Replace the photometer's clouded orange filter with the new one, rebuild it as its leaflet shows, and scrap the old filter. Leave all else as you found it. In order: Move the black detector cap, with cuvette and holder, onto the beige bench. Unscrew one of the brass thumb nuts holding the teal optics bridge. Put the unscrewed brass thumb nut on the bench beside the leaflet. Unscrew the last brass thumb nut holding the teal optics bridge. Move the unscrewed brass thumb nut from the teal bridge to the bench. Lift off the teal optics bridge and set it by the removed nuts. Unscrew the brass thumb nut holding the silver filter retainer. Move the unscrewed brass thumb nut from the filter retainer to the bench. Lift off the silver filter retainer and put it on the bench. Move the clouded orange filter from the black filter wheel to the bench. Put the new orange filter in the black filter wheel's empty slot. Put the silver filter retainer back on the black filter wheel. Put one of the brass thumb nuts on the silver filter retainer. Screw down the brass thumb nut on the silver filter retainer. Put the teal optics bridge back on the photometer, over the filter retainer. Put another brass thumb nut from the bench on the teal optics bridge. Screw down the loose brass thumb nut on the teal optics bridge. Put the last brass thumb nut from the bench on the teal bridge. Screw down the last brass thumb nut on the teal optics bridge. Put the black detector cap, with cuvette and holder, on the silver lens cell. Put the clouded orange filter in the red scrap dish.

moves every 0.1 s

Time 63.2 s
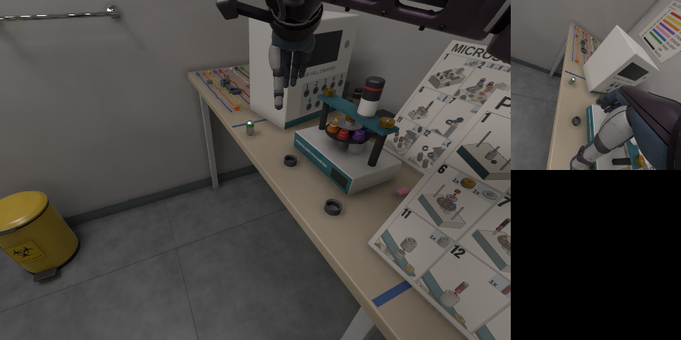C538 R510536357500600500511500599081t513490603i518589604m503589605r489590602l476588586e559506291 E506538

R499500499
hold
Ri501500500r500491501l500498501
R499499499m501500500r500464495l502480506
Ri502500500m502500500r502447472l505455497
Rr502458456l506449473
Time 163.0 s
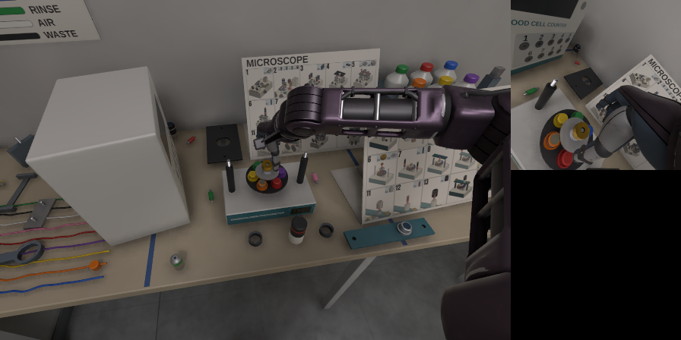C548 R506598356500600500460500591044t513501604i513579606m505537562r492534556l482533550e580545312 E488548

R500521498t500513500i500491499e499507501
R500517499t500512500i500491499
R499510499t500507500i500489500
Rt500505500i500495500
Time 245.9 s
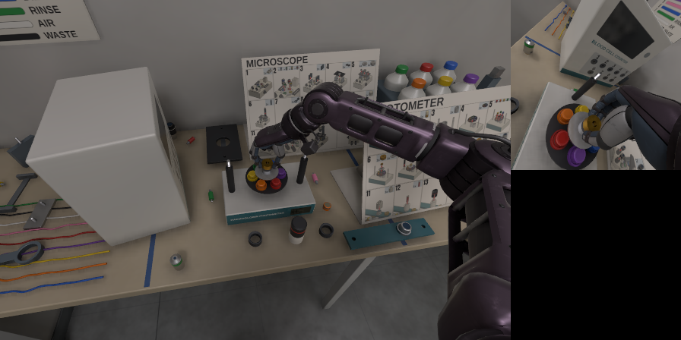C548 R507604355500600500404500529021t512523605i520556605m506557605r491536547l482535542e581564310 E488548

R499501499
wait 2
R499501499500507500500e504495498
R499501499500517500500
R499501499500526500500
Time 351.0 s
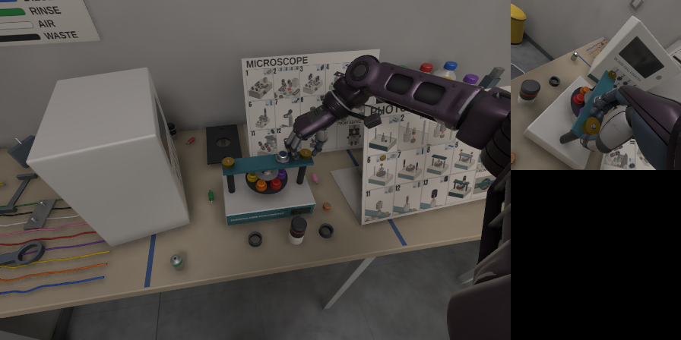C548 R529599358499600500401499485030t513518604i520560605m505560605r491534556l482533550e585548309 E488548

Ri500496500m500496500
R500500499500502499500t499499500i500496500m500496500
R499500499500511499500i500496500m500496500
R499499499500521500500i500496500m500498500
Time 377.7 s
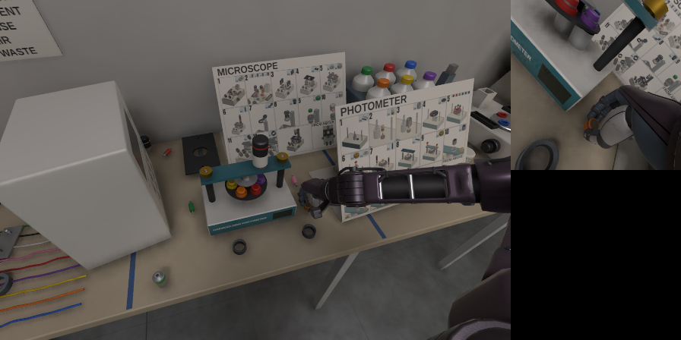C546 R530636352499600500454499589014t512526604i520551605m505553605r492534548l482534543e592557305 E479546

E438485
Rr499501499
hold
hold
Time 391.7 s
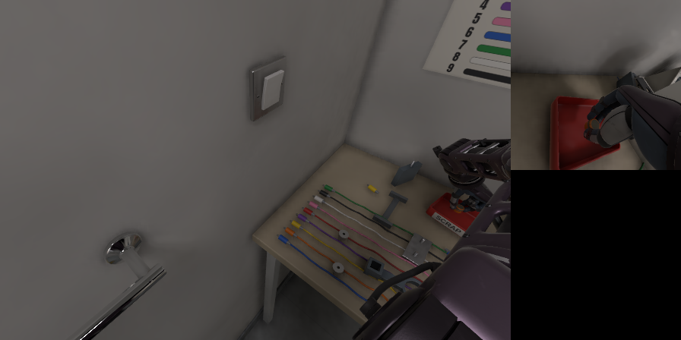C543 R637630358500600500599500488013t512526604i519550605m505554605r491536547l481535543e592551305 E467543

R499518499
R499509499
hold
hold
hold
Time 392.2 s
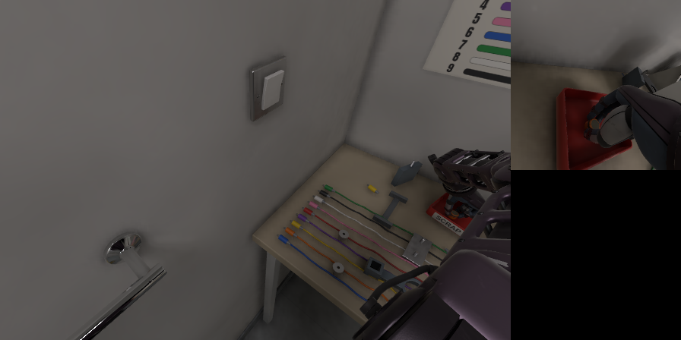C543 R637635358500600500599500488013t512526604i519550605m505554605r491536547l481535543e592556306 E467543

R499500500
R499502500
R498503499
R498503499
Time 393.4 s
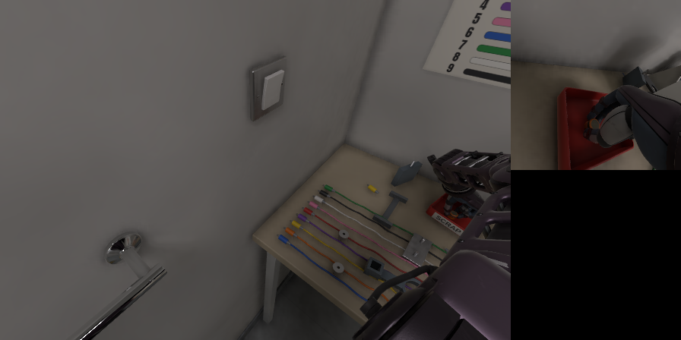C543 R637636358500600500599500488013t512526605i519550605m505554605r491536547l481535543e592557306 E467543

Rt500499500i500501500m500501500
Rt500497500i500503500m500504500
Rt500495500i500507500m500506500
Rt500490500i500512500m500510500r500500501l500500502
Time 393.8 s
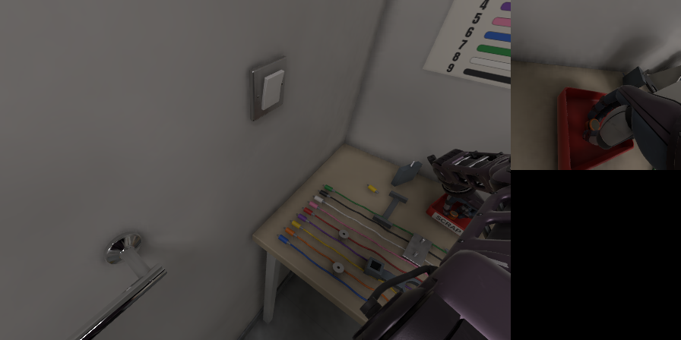C543 R637636358500600500599500488020t512523605i520554605m505558605r491536547l481535543e592557306 E467543

Rt500493500i500509500m500505500r500498505l501498504
Rr500499504l501498505
Ri500501500r500499505l500499503
Rr500499504
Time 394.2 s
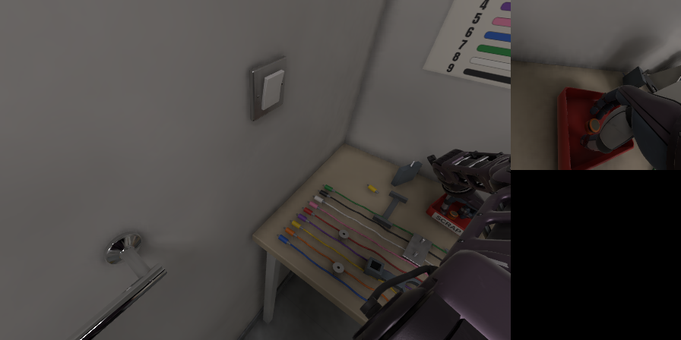C543 R637636358500600500599500488034t512516605i520563605m505563605r491535552l482534548e592557306 E467543

Rl500500501
hold
R499496499r500500501
R499487499l500500501
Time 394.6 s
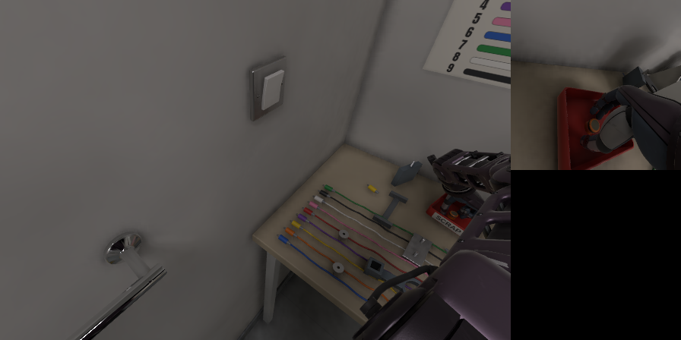C543 R637635358500600500599500488034t512516605i520563605m505563605r491534555l482534549e592557306 E467543

R498476499
R498463499
R498453499l501500501
R494449498
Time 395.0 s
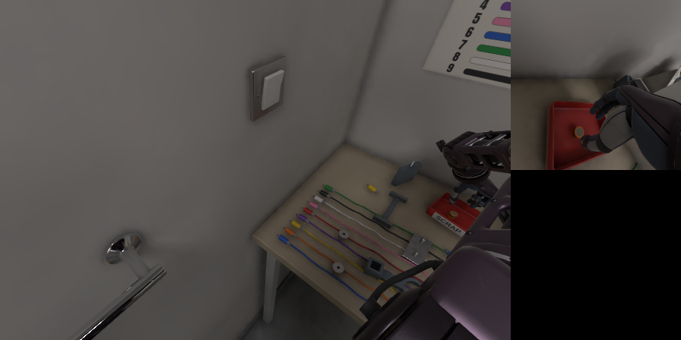C543 R637621358500600500599500489034t512516605i520563605m505563605r491534555l482533550e591543305 E467543

R490449497l501499500
R487452497l500499500
R486457497
R490464497
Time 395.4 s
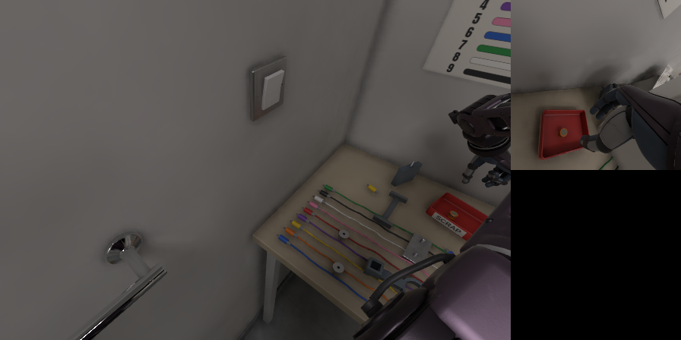C543 R632600357500600500599500488034t512516605i520563605m505563605r491534555l482533550e589525301 E467543

R494473498
R497485500
hold
hold
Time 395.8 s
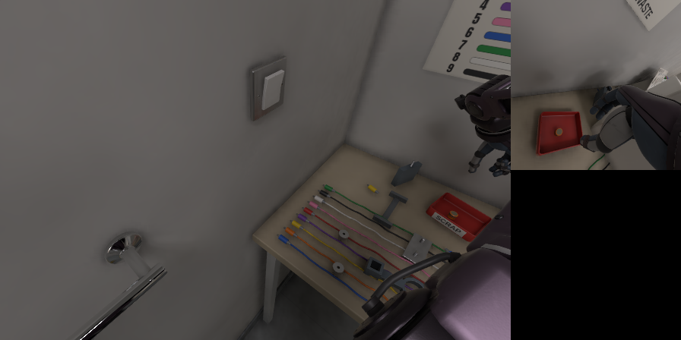C543 R631593357500600500599500488034t512516605i520563605m505563605r491534555l482533550e588521299 E467543

hold
hold
hold
hold
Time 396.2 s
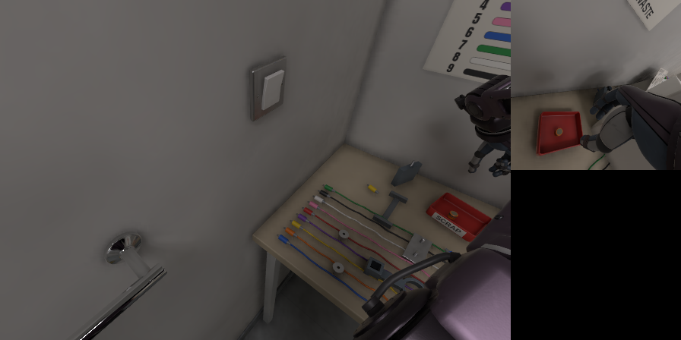C543 R631593357500600500599500488034t512516605i520563605m505563605r491534555l482533550e588521299 E467543

hold
hold
hold
hold
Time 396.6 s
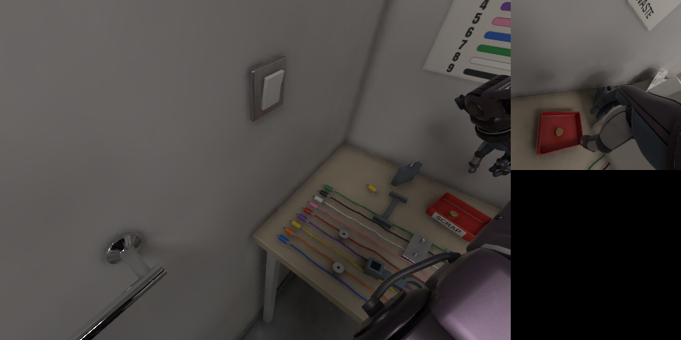C543 R631593357500600500599500488034t512516605i520563605m505563605r491534555l482533550e588521299 E467543

done
